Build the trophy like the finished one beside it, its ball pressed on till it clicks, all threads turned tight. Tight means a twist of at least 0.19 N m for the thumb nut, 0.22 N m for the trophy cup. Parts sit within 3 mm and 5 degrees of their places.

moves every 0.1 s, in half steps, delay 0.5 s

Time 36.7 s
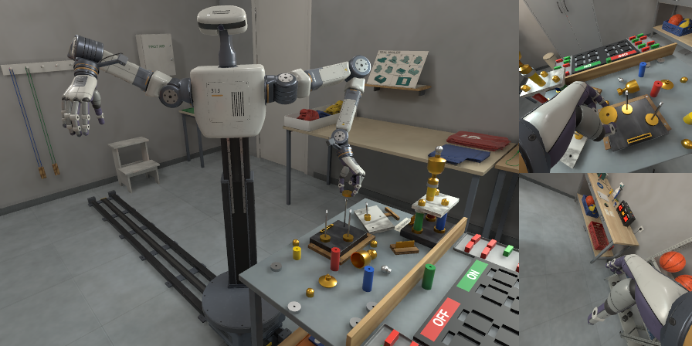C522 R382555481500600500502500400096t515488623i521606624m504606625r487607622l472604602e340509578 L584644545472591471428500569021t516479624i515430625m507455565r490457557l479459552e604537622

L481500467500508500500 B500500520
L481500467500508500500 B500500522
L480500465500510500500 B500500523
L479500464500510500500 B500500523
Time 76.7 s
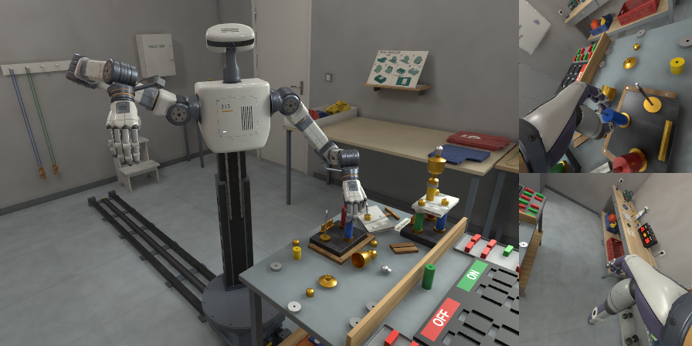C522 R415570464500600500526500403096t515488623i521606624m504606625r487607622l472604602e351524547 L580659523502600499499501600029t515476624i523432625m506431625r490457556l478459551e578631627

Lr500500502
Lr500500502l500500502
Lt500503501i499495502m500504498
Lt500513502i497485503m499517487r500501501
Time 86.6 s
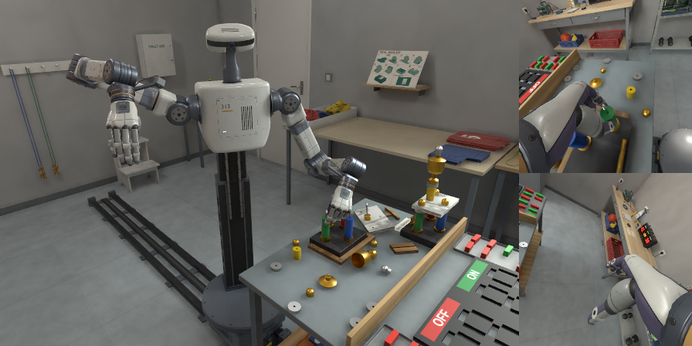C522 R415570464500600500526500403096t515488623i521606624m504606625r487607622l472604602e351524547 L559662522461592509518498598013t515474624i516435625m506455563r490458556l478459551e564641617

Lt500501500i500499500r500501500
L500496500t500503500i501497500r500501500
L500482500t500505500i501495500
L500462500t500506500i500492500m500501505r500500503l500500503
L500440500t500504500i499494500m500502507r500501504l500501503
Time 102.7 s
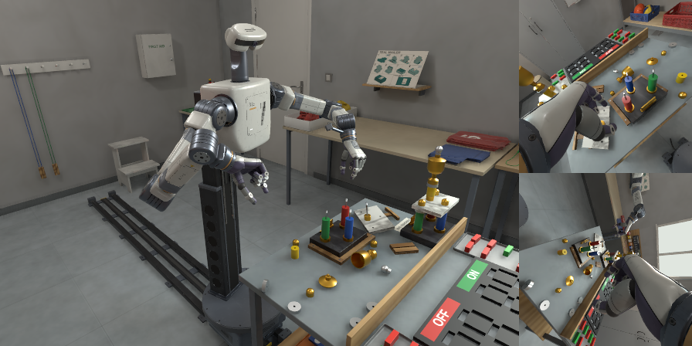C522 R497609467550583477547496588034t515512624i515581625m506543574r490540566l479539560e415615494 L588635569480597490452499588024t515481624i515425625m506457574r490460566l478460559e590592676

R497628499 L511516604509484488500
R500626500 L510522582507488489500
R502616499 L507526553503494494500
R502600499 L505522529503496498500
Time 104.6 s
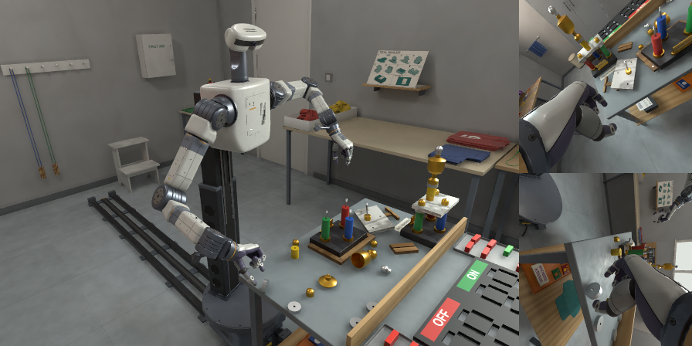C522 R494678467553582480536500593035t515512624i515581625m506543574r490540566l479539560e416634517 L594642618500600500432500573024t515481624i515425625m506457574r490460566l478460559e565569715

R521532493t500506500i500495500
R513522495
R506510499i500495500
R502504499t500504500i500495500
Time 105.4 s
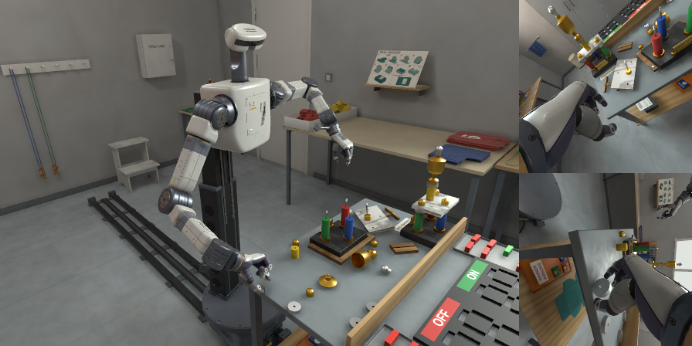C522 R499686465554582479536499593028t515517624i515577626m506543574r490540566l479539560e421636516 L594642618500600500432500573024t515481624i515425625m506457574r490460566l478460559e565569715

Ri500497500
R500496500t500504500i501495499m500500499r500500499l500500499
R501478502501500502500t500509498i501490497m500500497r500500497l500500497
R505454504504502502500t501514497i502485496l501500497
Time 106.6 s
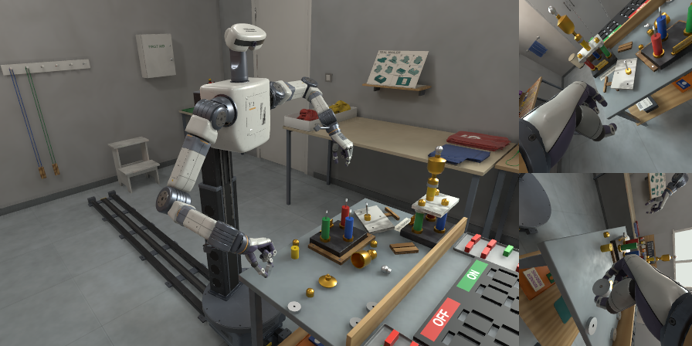C522 R502673468548586483542495591019t516522624i516568625m506543570r490540562l479539556e421634514 L594642618500600500432500573024t515481624i515425625m506457574r490460566l478460559e565569715

R582470566554536534500 L500500500
R579472565551536533500m500501498r499501499l500501499
R579472565551536533500
R579472565551536533500e570516527
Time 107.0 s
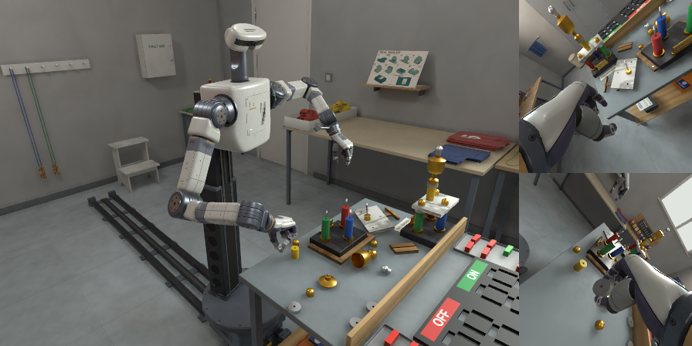C522 R517659482526596505563479575019t516522624i515569626m506543567r490540559l479540553e432636509 L594642618500600500432500573024t515481624i515425625m506457574r490460566l478460559e565569715

R578474564551536533500m500501499r500501499l500501499e568516535
R575478563550536531500
R565484557544532528500
R552490546536526523500
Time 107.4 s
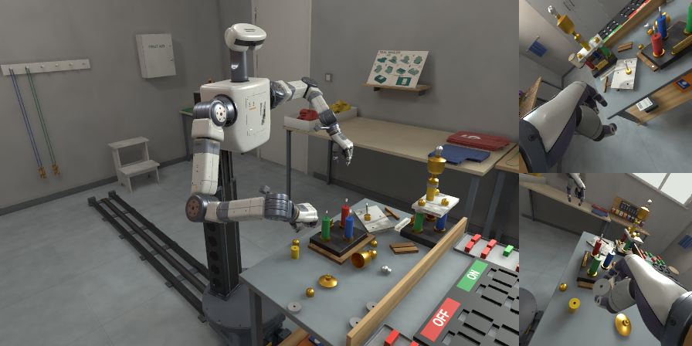C522 R536652499506591541588475541019t516522624i515569626m506544564r490541557l479541552e447639509 L594642618500600500432500573024t515481624i515425625m506457574r490460566l478460559e565569715

R538498534526518517500
R525504523518512511500
R510504510509506504500
hold
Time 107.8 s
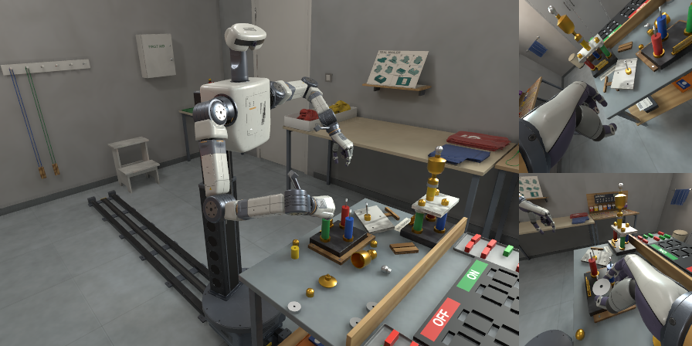C522 R550646513501573568598487514020t516522624i515569626m506545563r490542556l478542551e461642515 L594642618500600500432500573024t515481624i515425625m506457574r490460566l478460559e565569715

hold
R502512499498500501500
R503524501497500502500
R503528501
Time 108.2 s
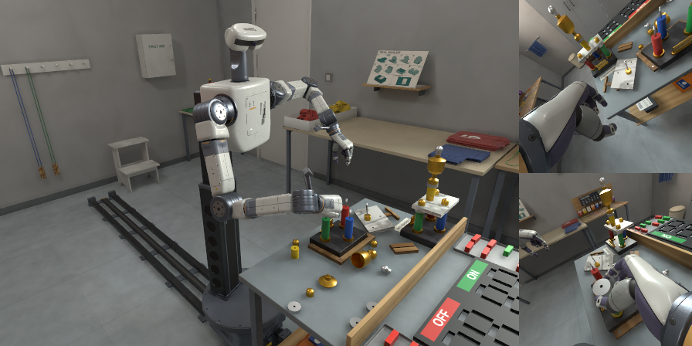C522 R559645521502557582600499497020t516522624i515569626m506545563r490542556l478542551e467644521 L594642618500600500432500573024t515481624i515425625m506457574r490460566l478460559e565569715

R500528500
R500536500
R500544500e490502499
R500538500e486500492
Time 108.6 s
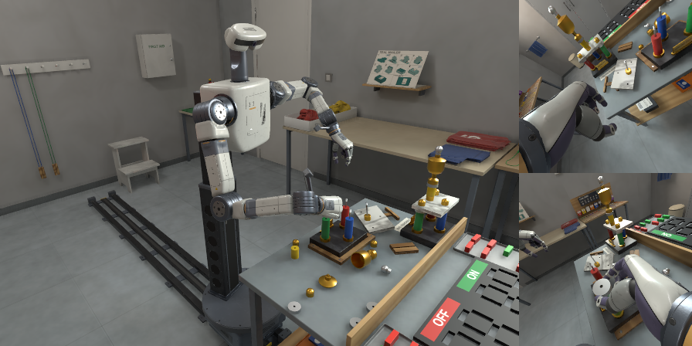C522 R559647521502557582600500497020t516522624i515569626m506545563r490542556l478542551e467644522 L594642618500600500432500573024t515481624i515425625m506457574r490460566l478460559e565569715

R500530500e487498489
R500516500
hold
hold
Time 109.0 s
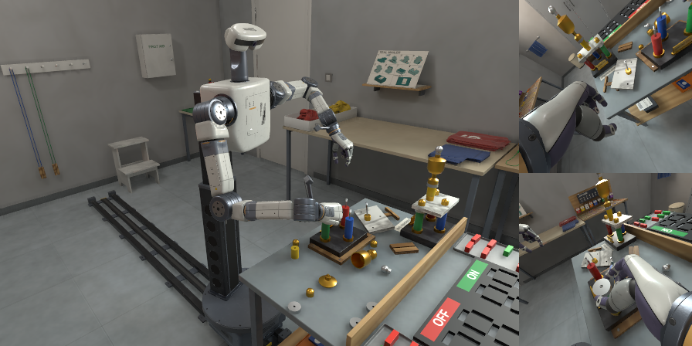C522 R559654521502558581600500497020t516522624i515568625m506545563r490542556l478542551e466645522 L594642618500600500432500573024t515481624i515425625m506457574r490460566l478460559e565569715

Rt500511498i502489498r500501500
Rt500504499i501496499r500501500
Rt500499500i500501500r500499500
R501496497t500497500i499503500r500499500
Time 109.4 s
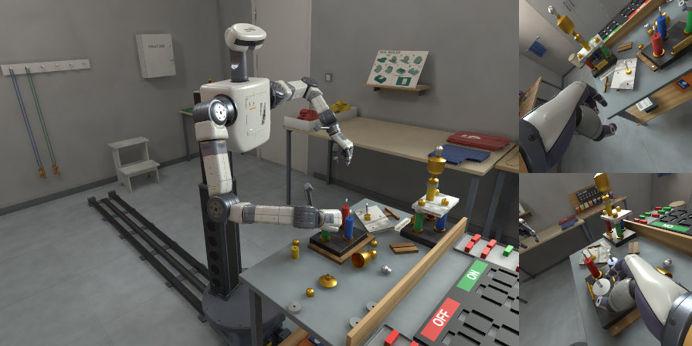C522 R559659521502558581600500497020t516522624i515568625m506545562r490542556l478542551e464644521 L594642618500600500432500573024t515481624i515425625m506457574r490460566l478460559e565569715

R502482492499506503500t500495500i499505500
R503466482498512504500t500498500i500503500m500499503r500499502l500499501
R507466459495528507500t500493500i500508500m500499505r500498502
R511478438494544513500t500496500m500500506r500499505l501498505
R514496420491558517500m500500506l501499504
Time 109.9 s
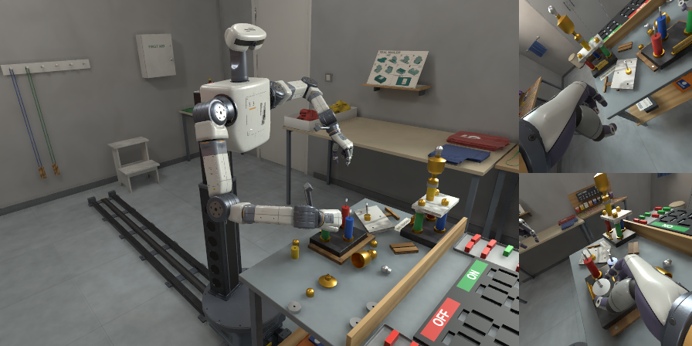C522 R559659521502558581600500497022t516520624i515570626m506545563r490542556l478542551e464644521 L594642618500600500432500573024t515481624i515425625m506457574r490460566l478460559e565569715

R516510410489564518500m500500506r500500503
R518520407488568519500m500499505r500500502l500500502
R520526406488568519500r500500502e515508522
R521528407488568519500r500500502l500500502e526506522
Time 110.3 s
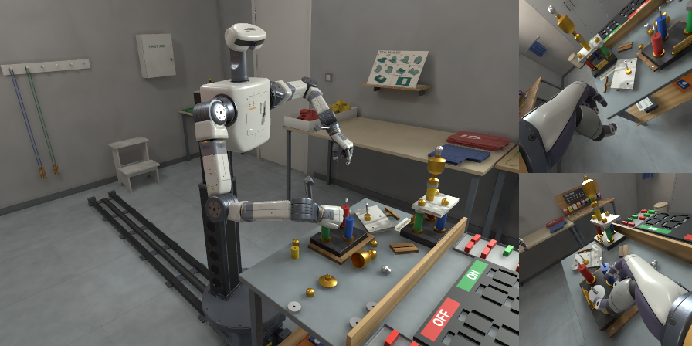C522 R561653515512561579598504482030t515515624i515576626m506544566r490540558l478541552e463644520 L594642618500600500432500573024t515481624i515425625m506457574r490460566l478460559e565569715

R523530411488568519500m500500501r500500502e525498504
R522530409486568520500r500500502l500500502e528492489
R524532408486568520500r500500502e539488484
R525532407488570519500r500500502e555482480
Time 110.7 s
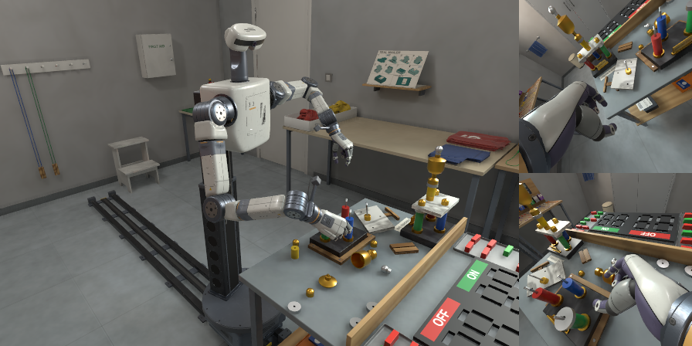C522 R566656495537569562578513439033t515513624i514580626m506544573r490540562l478540556e460644520 L594642618500600500432500573024t515481624i515425625m506457574r490460566l478460559e565569715

R527534411489568520500l501500501e566472474
R528536412489568520500e575460462
R527536413488566519500l501499501e582446453
R522536421488558519500e586442460
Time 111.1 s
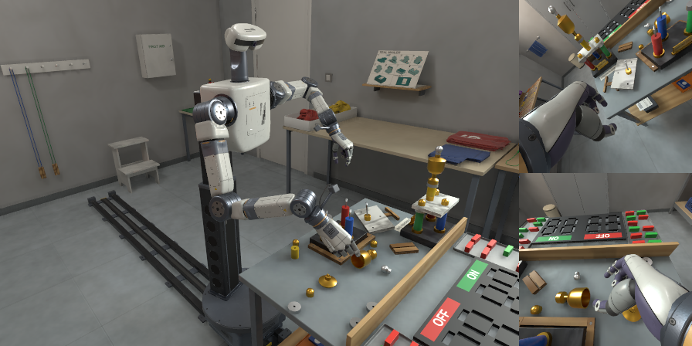C522 R571662475550580533538514409033t515513624i514580626m506543574r490540564l478540558e466644521 L594642618500600500432500573024t515481624i515425625m506457574r490460566l478460559e565569715

R518534435490548515500e587442478
R511532459494532510500
R508526477496520505500
R502518492
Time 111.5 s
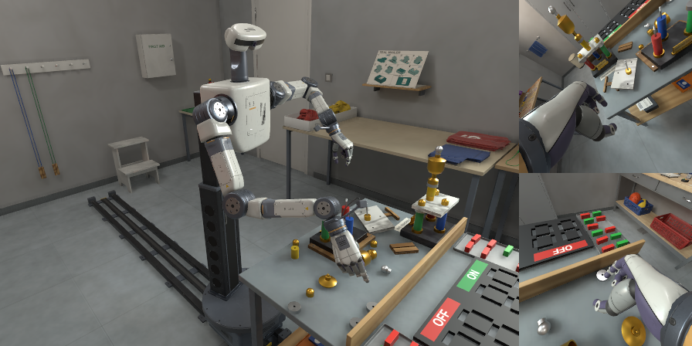C522 R576669457549587506494510401033t515513624i514580626m506544574r490540566l479540559e479638515 L594642618500600500432500573024t515481624i515425625m506457574r490460566l478460559e565569715

hold
hold
R500500500
R500504500
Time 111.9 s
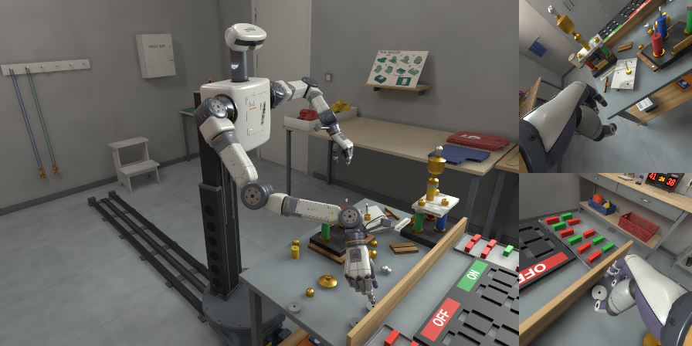C522 R579676442538591484460501408033t515513624i514580626m506544574r490540566l479539560e496627510 L594642618500600500432500573024t515481624i515425625m506457574r490460566l478460559e565569715

R500520500501500502500
R500538500
R500544500
R501540502t500505500i501494500
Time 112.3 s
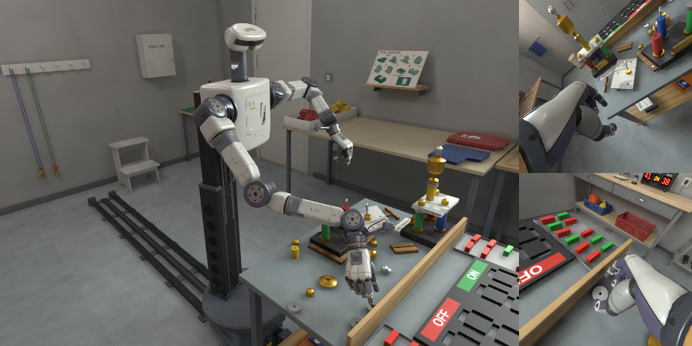C522 R579678441537591482457500410033t515513624i514580626m506544574r490540566l479539560e498625510 L594642618500600500432500573024t515481624i515425625m506457574r490460566l478460559e565569715

R501526502
R498512501t500505500i501494500
R500504500t500504500i500494500
Rt500504500i500494500
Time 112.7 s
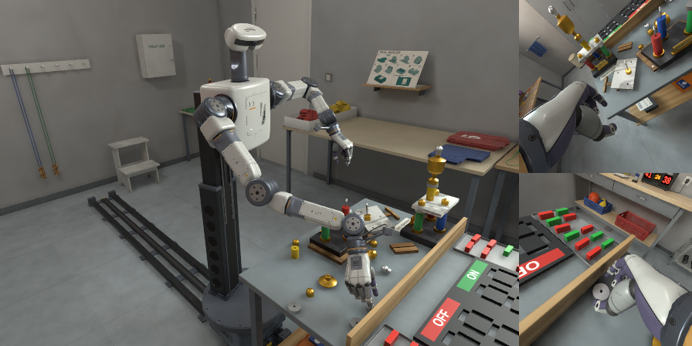C522 R579684441536592483457500410033t515513624i514580626m506544574r490540566l479539560e500624510 L594642618500600500432500573024t515481624i515425625m506457574r490460566l478460559e565569715

Ri499494500
Rt499500500i500498500
Rt500505499i501493498m500500499r500500499l500500499
Rt500511498i501488497m500500497r500500497l500500498
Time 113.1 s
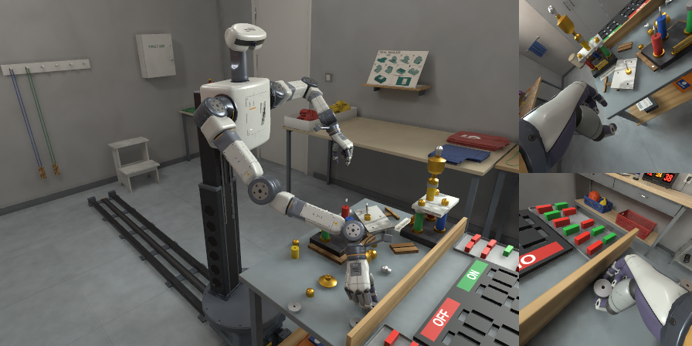C522 R579689441537591482457500410025t515518624i516574626m506544574r490540566l479539560e502623511 L594642618500600500432500573024t515481624i515425625m506457574r490460566l478460559e565569715

R498498501t501516497i502485496l500500497
R498480501t501513497i501489497m500500497r500500497l501500497
R500456504500496500500t501509499i501493499m500500497r500500497
R501432518500488500500t501507499i500494499m500500497r500500497l501501498
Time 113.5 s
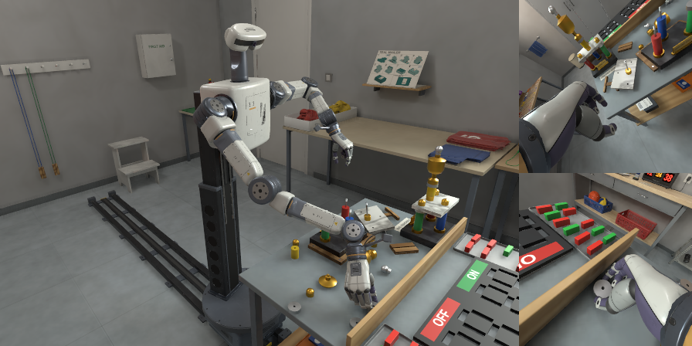C522 R580688441536591482457500410023t515519625i515571626m506544574r490540566l479539560e502623511 L594642618500600500432500573024t515481624i515425625m506457574r490460566l478460559e565569715

R501418534500478500500m500500497r500500497l500500498
R502416556500462500500i501492498m500500497r500500497l500500498
R502422577500450500500t501509499i501490498m500500497l500500498e431534496
R501434591500440500500t501510498i501489497m500500497r500501498l500501498e428528491
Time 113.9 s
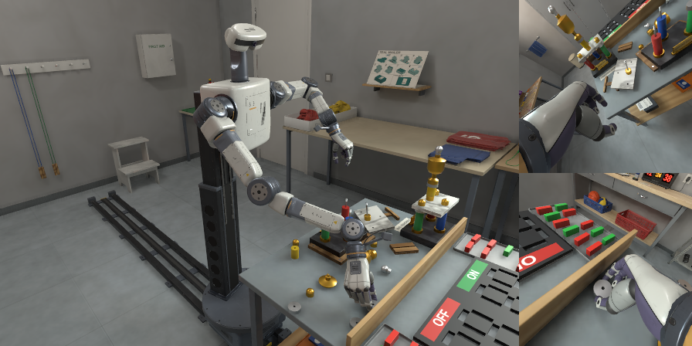C522 R579686441536592483457500410021t515520624i515569625m506544571r490540563l479539557e501624511 L594642618500600500432500573024t515481624i515425625m506457574r490460566l478460559e565569715

R504444599500434500500t501512498i501488497m500500497e434522489
R504456604500432500500t501514498i502487497m500501498r499501498l500501499e442514487
R506462603502432499500t501515497i502486497m500501498r499501498l500501499
R507462604502430499500
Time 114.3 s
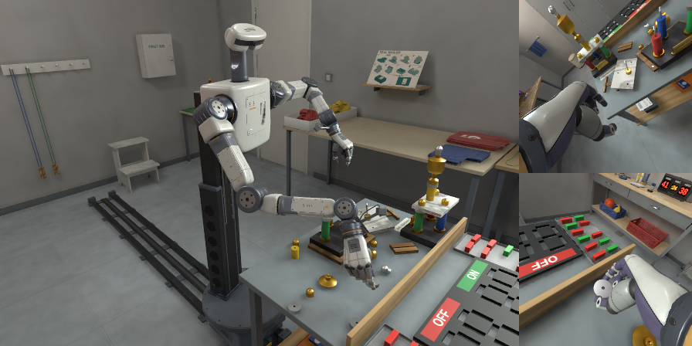C522 R580669451539592491477500403021t515520624i515569625m506544567r491540559l479539554e491631511 L594642618500600500432500573024t515481624i515425625m506457574r490460566l478460559e565569715

R507464604502430499500r500501499l500501499
R507464604503430501500r500502499
R508464606503430501500
R508464603502432499500
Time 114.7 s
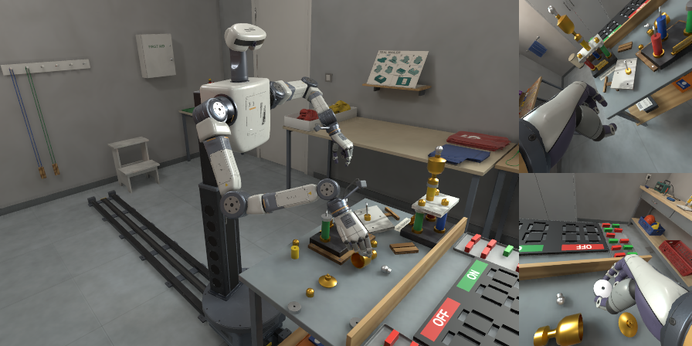C522 R580658473539592509524499403021t515521624i515569625m506544564r490541557l479540552e477636509 L594642618500600500432500574024t515481624i515425625m506457574r490460566l478460559e565569715

R508468599502434499500
R508476587502442499500
R507482569502454499500
R505494550502468499500
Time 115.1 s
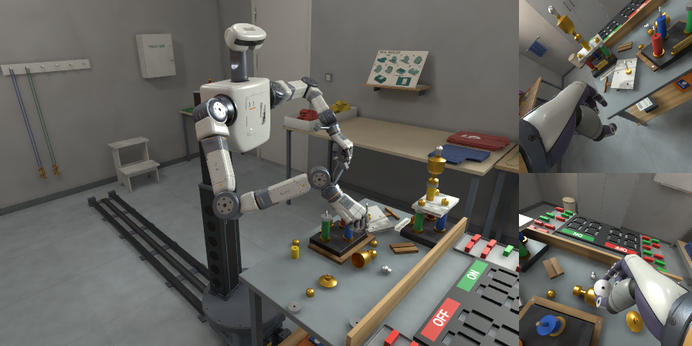C522 R580650496529592527568500426021t515521624i514569625m506545563r490543556l478542551e471635505 L594642618500600500432500573024t515481624i515425625m506457574r490460566l478460559e565569715

R504502532503480501500t501512498i502487497
R502504515503490501500t501507499i502492498
Rt501506499i502493499m500500501r500500501
R500500500l500500501
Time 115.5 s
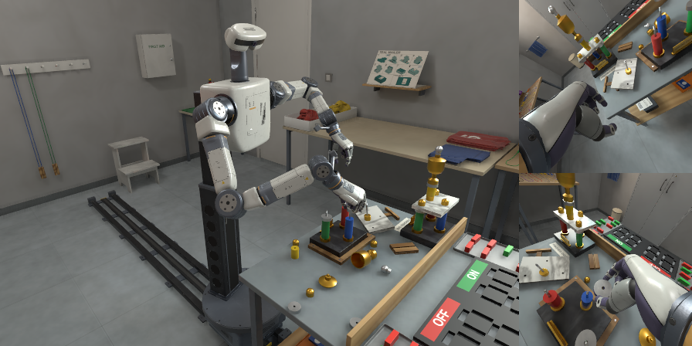C522 R581645516515592537593500463021t515521624i514569626m506545563r490543556l478542551e473632501 L594642618500600500432500573024t515481624i515425625m506457574r490460566l478460559e565569715

Rm500500502r500499501
R502502499i500493498r500499501
R502514499497500499500
R501528502
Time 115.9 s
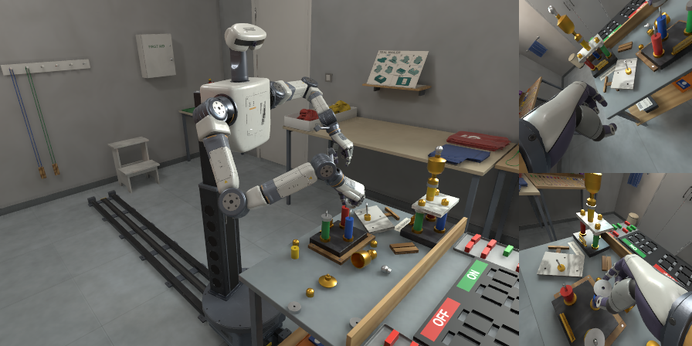C522 R581644522509591540597501475021t515521624i515569625m506545563r490543556l478542551e476631501 L594642618500600500432500573024t515481624i515425625m506457574r490460566l478460559e565569715

R498540501
R500546500
R500546500
R500538500
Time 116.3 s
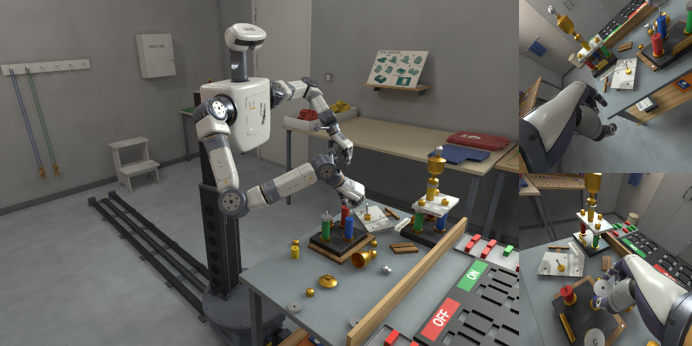C522 R581645522510591540597501475022t515520624i515569626m506545565r490542557l478542552e476631501 L594642618500600500432500573024t515481624i515425625m506457574r490460566l478460559e565569715

R499524498
hold
R500500500
hold
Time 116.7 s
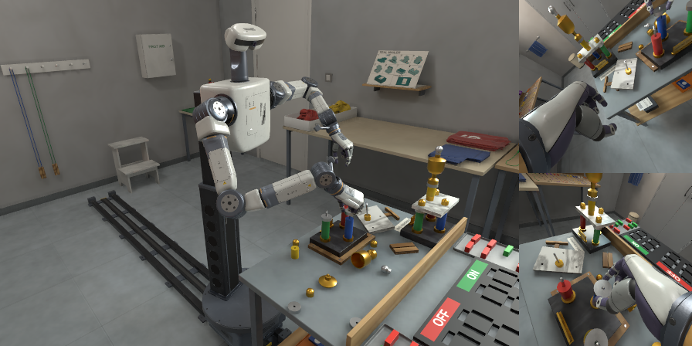C522 R581653522510592539597500475022t515520624i515569625m506545565r490542557l478542552e474633503 L594642618500600500432500573024t515481624i515425625m506457574r490460566l478460559e565569715

Rt501505499i501495499
Rt500502500i500498500
Rt500499500i500501500
Rt500497500i500503500
R501498497t500495500i500505500
R497492486500508500500t500493500i500508500m500499504r500498503l500499501
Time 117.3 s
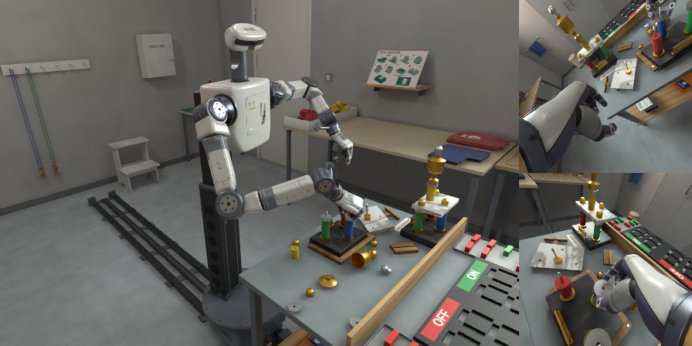C522 R581658522510592539597500475023t515519624i515570625m506545565r490542557l478542552e473634504 L594642618500600500432500573024t515481624i515425625m506457574r490460566l478460559e565569715

R492486470500518500500t500496500m500499507r500497504l501497503
R486490448500530500500i500505500m500499507r500499506l500499503
R483500427500542500500m500500505
R480510408500554500500m500500503r500501503l500500502
R476518394500562500500r500500502
R475522388500566500500t500501500r500500502l501500502
R474526386500568500500e488512516
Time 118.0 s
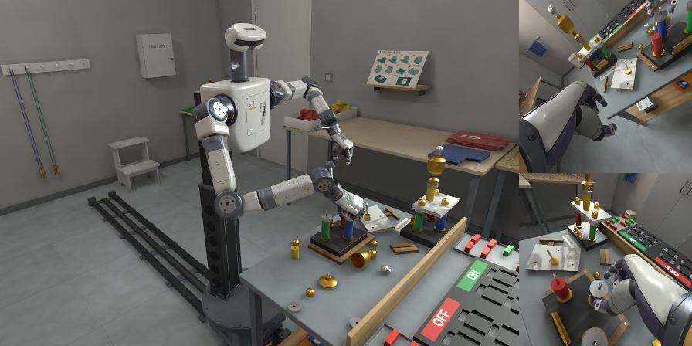C522 R581656520511592538596500471031t515514624i515576625m506544567r490541559l478541553e472634504 L594642618500600500432500573024t515481624i515425625m506457574r490460566l478460559e565569715

R477526387497568499500l500500502
R477526387497566499500l500500502
R478526388500566500500
R478528388500568500500
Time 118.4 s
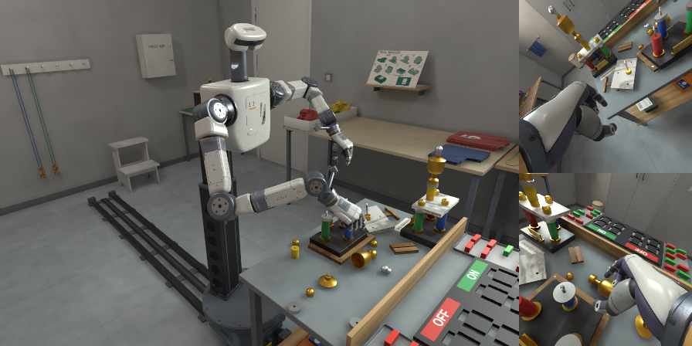C522 R577657500525592531578500437033t515513624i515580625m506543574r490540564l478540556e466636505 L594642618500600500432500573024t515481624i515425625m506457574r490460566l478460559e565569715

R479526387498568501500l501499501e547494505
R479528387498568501500e556484498
R481528391500564500500e563476494
R483530397500562500500e570468490
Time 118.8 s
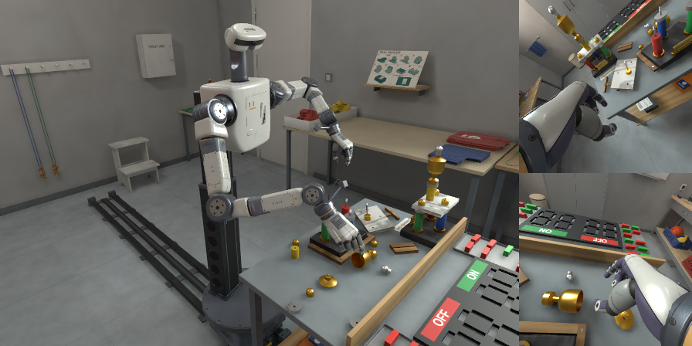C522 R573663475538591515539500408033t515514624i515580625m506543574r490540566l478540558e465638509 L594642618500600500432500573024t515481624i515425625m506457574r490460566l478460559e565569715

R484530412498554501500e569462484
R488530431498544501500
R494528453498530501500
R497524474500516500500
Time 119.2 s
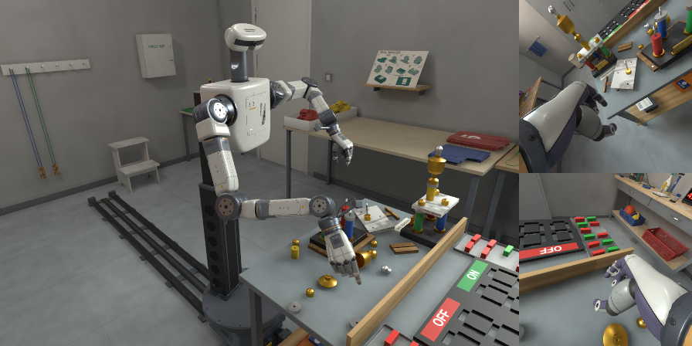C522 R568668450540591496490500400032t515514624i515580625m506543574r490540566l479539560e475637510 L594642618500600500432500573024t515481624i515425625m506457574r490460566l478460559e565569715

R499514489500508500500
R498506497
hold
hold
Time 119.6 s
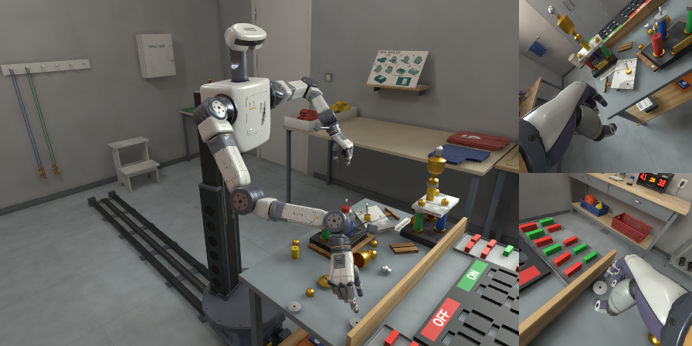C522 R564675430536591481453500412032t515514624i515580625m506543574r490540566l479539560e488630507 L594642618500600500432500573024t515481624i515425625m506457574r490460566l478460559e565569715

R500520500
R500540500
R501548502500498500500
R500542500t500505500i500495500
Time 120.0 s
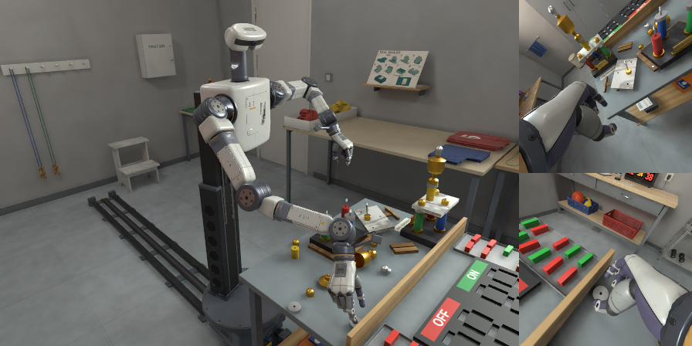C522 R564678427534591478446500416032t515514624i515580625m506543574r490540566l479539560e492627506 L594642618500600500432500573024t515481624i515425625m506457574r490460566l478460559e565569715

R497526499
R498512501t500505500i500495500
Rt500504500i500495500
Rt500504500i500495500
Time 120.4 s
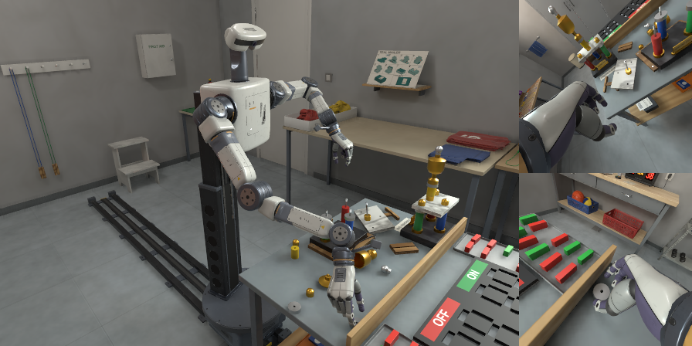C522 R564684427534591478446500416032t515514624i515580625m506543574r490540566l479539560e493626506 L594642618500600500432500573024t515481624i515425625m506457574r490460566l478460559e565569715

Ri500495500
Rt499504500i500494500
Rt500503499i501496499
Rt500508498i501492498m500500498r500500498l500501498
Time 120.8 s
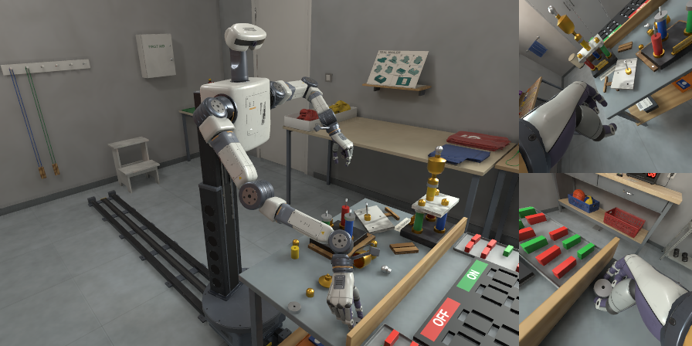C522 R563689427534591478447500415026t515518624i515575625m506543574r490540566l479539560e495625507 L594642618500600500432500573024t515481624i515425625m506457574r490460566l478460559e565569715

Rt501514497i502487497m500500497r500500497l500500497
Rt501515497i502487497m500500497
R500488500t500513498i501488498m500500497r500500497l501500497
R500468504500498500500t500508499i500493499m500500497r500500497
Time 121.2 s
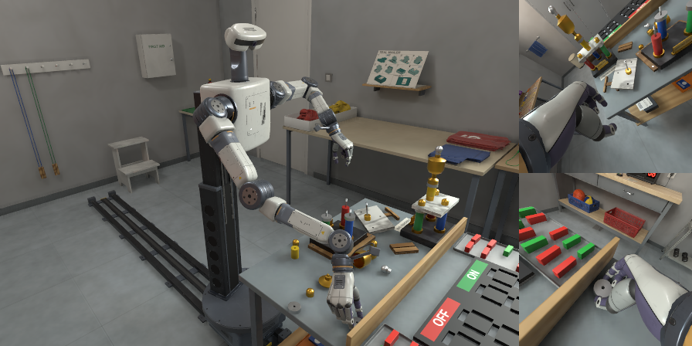C522 R564688427535591478447500415021t515520625i515571626m506543574r490540566l479539560e495625507 L594642618500600500432500573024t515481624i515425625m506457574r490460566l478460559e565569715

R505444520500488500500t501506499i500494499m500500497l501501498
R507432544500476500500m500500497r500500497l500500498
R510428570500464500500i501493498m500500497l500501498
R513434592500454500500t501508499i501491498m500500497r500501498e432542518
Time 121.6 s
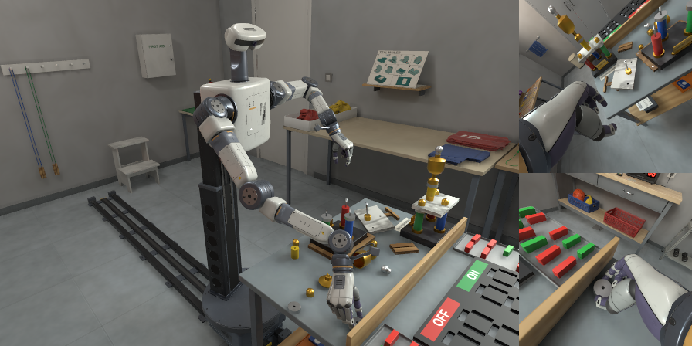C522 R563689427534591478447500415020t515522624i515570625m507544571r490540563l479539557e495625507 L594642618500600500432500573024t515481624i515425625m506457574r490460566l478460559e565569715

R517444606500446500500t501510498i501490498r500501498l500501498e432534514
R520452611500442500500t501512498i501489498m500501498e439526510
R521458613500440500500t501513497i502488497m500501498r499501498e448518506
R521460613500440500500t501515497i502486497l500501499e456510500
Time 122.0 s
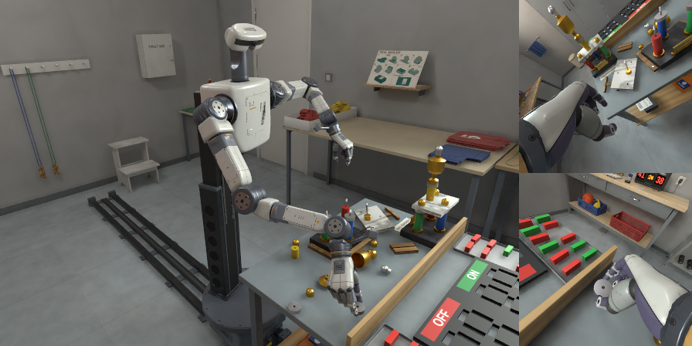C522 R564678431536591481454500411020t515522624i515570626m507544568r490540560l479540555e488631509 L594642618500600500432500573024t515481624i515425625m506457574r490460566l478460559e565569715

R522462614502440499500e465504495
R523462616503438501500r500501499
R523460616502438499500
R523460613500440500500
